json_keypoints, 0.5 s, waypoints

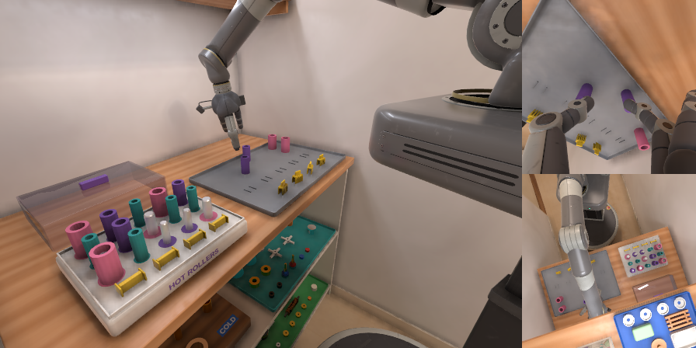R 723 146 110, -4 -17 -99, 93 -37 3, 51, tips 0 -38 176, 30 125 157, 0 36 178, -30 125 157. Base. Camera -97 494 392, 79 -44 -43, -49 -87 -2
{"arm": {"points": [727.3, 166.5, 228.1, 690.0, 159.3, 108.9, 755.7, 133.3, 110.9], "thumb": [0.0, -38.0, 175.8], "index": [30.3, 124.5, 157.2], "middle": [0.0, 35.9, 177.8], "ring": [-30.3, 124.7, 156.9]}, "base": [0.0, 0.0, 0.000]}

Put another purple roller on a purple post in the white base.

{"arm": {"points": [763.3, 110.3, 214.2, 727.0, 102.2, 94.7, 792.9, 76.2, 97.5], "thumb": [0.0, -38.1, 175.8], "index": [30.3, 123.7, 157.4], "middle": [0.0, 36.0, 177.8], "ring": [-30.3, 124.8, 156.8]}, "base": [0.2, 0.0, 0.000]}
